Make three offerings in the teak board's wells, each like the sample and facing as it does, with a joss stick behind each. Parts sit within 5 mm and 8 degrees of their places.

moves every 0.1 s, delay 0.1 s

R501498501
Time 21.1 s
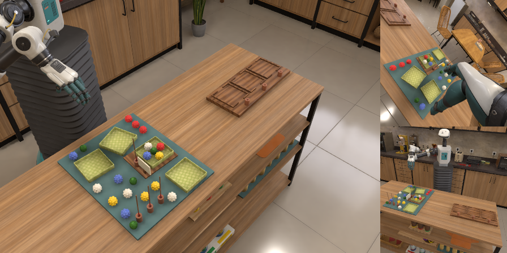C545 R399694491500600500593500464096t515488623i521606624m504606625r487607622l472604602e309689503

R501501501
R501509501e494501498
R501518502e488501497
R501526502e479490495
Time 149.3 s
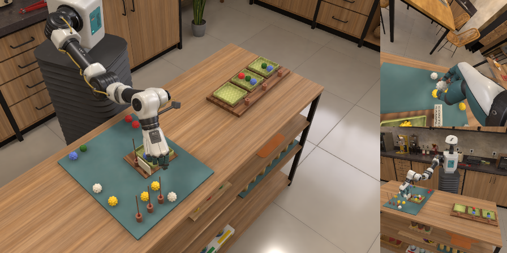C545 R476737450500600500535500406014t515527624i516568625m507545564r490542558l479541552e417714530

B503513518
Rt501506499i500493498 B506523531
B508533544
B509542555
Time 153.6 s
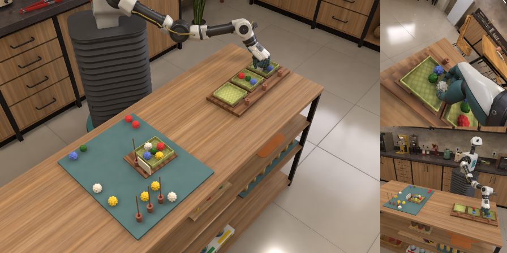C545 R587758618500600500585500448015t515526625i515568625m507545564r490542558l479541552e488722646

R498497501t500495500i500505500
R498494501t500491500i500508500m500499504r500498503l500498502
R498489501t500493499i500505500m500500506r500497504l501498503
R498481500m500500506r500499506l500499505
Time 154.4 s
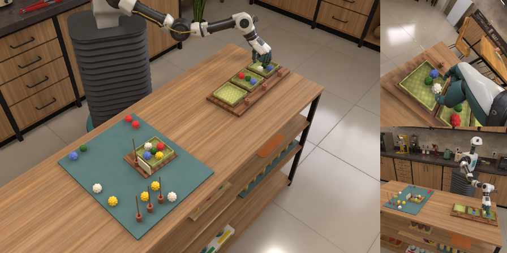C545 R587748618500600500585500448028t515517624i515576625m507544573r490540564l478539558e489719646

R498447501
R498449501
R498453501
R498461500
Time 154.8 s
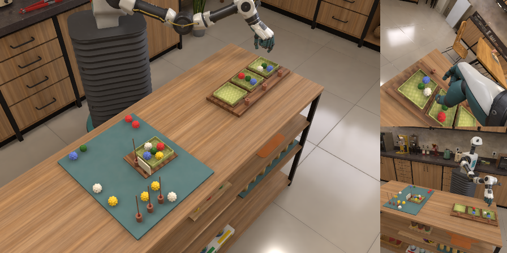C545 R587728618500600500585499448028t515517625i515576625m507543574r490540566l478539559e493709646

R498471501
R498484501
hold
hold
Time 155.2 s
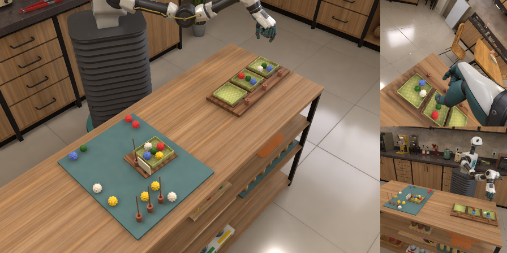C545 R587716618500600500585500448028t515517625i515576625m507543574r490540566l478539559e495702648

hold
B498498497
B495494493
B492489487
R497497498 B488485481
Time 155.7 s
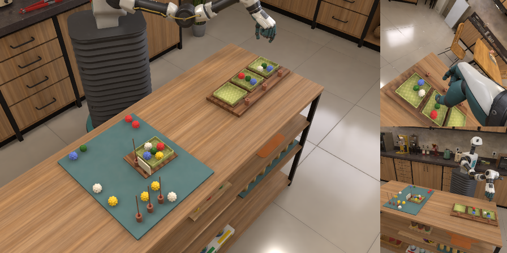C545 R586716616500600499585500447028t515517625i515576625m507543574r490540566l478539559e494702645

B485481476
B481477471
B478474466
B476471462
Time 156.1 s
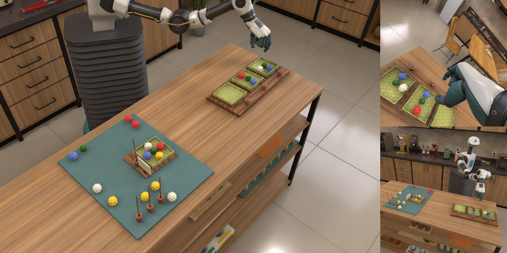C545 R576716593500600499581500442028t515517625i515576625m507543574r490540566l478539559e487702630

B473468459
B471466456
B469464453
B468463450
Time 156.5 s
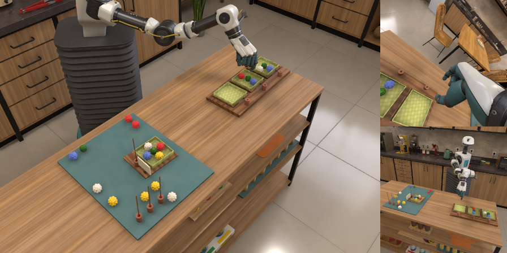C545 R555716557500600500574500433028t515517625i515576625m507543574r490540566l478539559e471702604

R498498501 B467462449
B467461449
B466460448
B467461449
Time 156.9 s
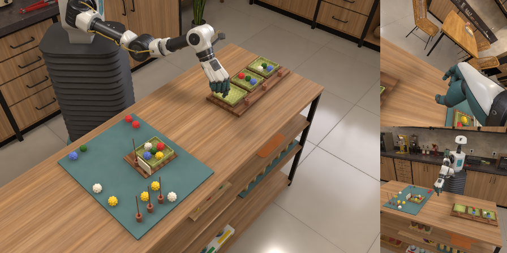C545 R523716516500600500563500422028t515517625i515576625m507543574r490540566l478539559e447702575

B467462450
B469464453
B470465454
B472468458
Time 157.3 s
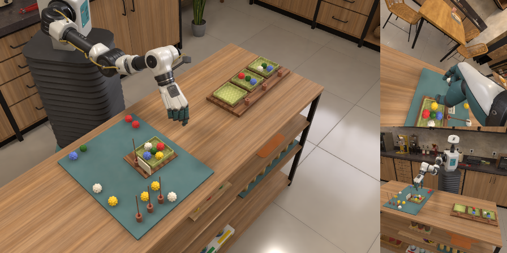C545 R486716480500600500551500414028t515517625i515576625m507543574r490540566l478539559e419702549

B475470461
B477473464
B481477469
B483480474
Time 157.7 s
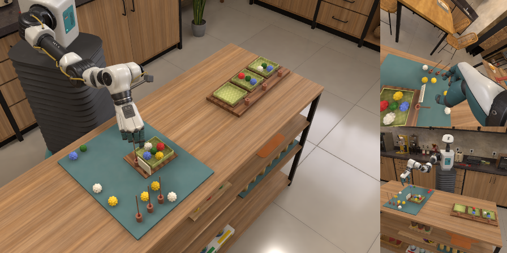C545 R452716455500600500541500409028t515517625i515576625m507543574r490540566l478539559e394701532

B487483479
B490488485
B494492490
hold
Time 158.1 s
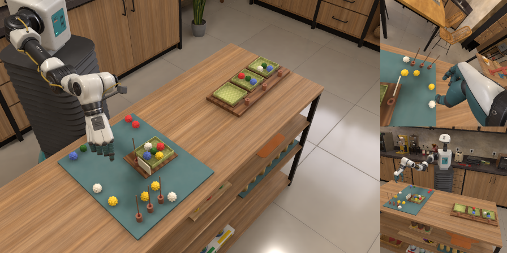C545 R433716444500600500535500406028t515517625i515576625m507543574r490540566l478539559e380701524

hold
hold
hold
hold
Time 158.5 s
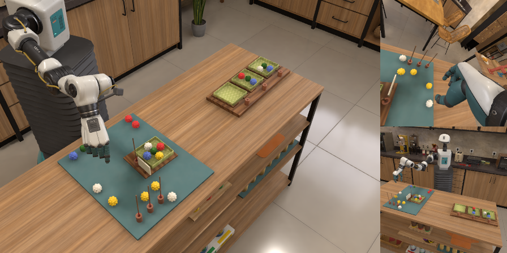C545 R431716443500600500534500406028t515517625i515576625m507543574r490540566l478539559e378701523

R488499501500503500500
R478501501500507500500
R468506501500511500500
R464512500500513500500
